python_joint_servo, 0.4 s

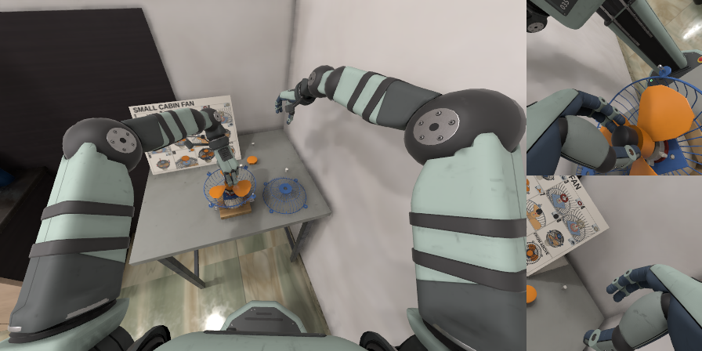R joints 133 3 22 61 1 -27 -26, 699 -58 300, 19 9 -98, 84 49 21, 48, tips 13 8 105, 20 69 105, 5 69 105, -9 34 55. L joints 120 10 24 63 -5 -87 -130, 520 128 159, 1 -1 -100, 82 58 0, 27, tips 14 -18 105, 20 -57 105, 5 -57 105, -8 -33 49. Torso joints 691. Base. Camera 134 3 621, 66 1 -75, 2 -100 0
right.servo_j([2.315, 0.050, 0.392, 1.066, 0.012, -0.474, -0.446])
right.gripper.move(0.048)
right.move_thumb(0.013, 0.008, 0.105)
right.move_index(0.020, 0.069, 0.105)
right.move_middle(0.005, 0.069, 0.105)
right.move_ring(-0.009, 0.034, 0.055)
left.servo_j([2.089, 0.172, 0.416, 1.095, -0.091, -1.521, -2.261])
left.gripper.move(0.027)
left.move_thumb(0.014, -0.018, 0.105)
left.move_index(0.020, -0.057, 0.105)
left.move_middle(0.005, -0.057, 0.105)
left.move_ring(-0.008, -0.033, 0.049)
torso.move(0.691)
base.move(0.000, 0.000, 0.000)

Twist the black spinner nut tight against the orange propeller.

right.servo_j([2.315, 0.049, 0.392, 1.065, 0.013, -0.474, -0.446])
right.gripper.move(0.049)
left.servo_j([2.118, 0.241, 0.463, 1.183, -0.022, -1.399, -2.147])
left.gripper.move(0.029)
left.move_thumb(0.012, -0.019, 0.104)
left.move_index(0.020, -0.059, 0.105)
left.move_middle(0.005, -0.059, 0.105)
left.move_ring(-0.008, -0.033, 0.050)
